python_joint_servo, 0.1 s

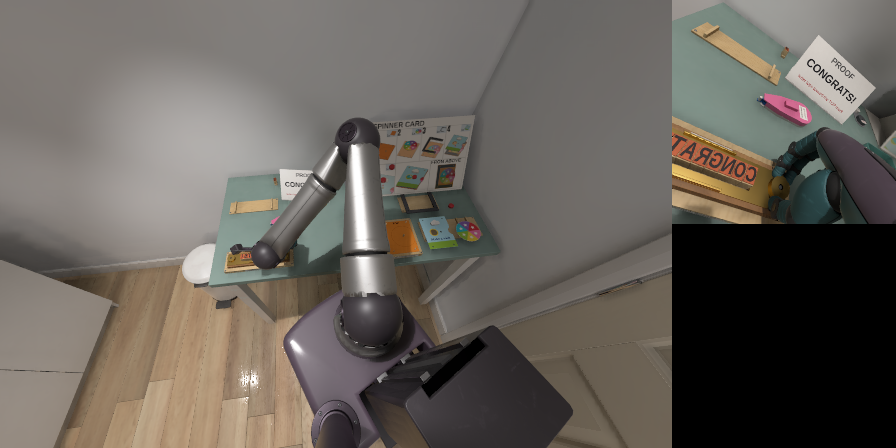R joints 29 68 58 129 61 -79 -38, 427 66 42, 0 1 -100, 81 -59 0, 17, tips 14 29 124, 24 62 125, 7 62 125, -10 42 56, -22 41 51. Torso joints 717. Base. Head -32 56. Camera 2 115 790, 47 -30 -83, -53 -85 0
arm.servo_j([0.504, 1.181, 1.018, 2.251, 1.064, -1.375, -0.655])
arm.gripper.move(0.017)
arm.move_thumb(0.014, 0.029, 0.124)
arm.move_index(0.024, 0.062, 0.125)
arm.move_middle(0.007, 0.062, 0.125)
arm.move_ring(-0.010, 0.042, 0.056)
arm.move_little(-0.022, 0.041, 0.051)
torso.move(0.717)
base.move(0.000, 0.000, 0.000)
head.move(-0.563, 0.976)

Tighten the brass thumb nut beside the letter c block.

arm.servo_j([0.394, 1.281, 1.091, 2.029, 1.447, -1.640, -0.274])
arm.gripper.move(0.002)
arm.move_thumb(0.017, 0.050, 0.117)
arm.move_index(0.022, 0.051, 0.122)
arm.move_middle(0.006, 0.052, 0.121)
arm.move_little(-0.021, 0.040, 0.052)
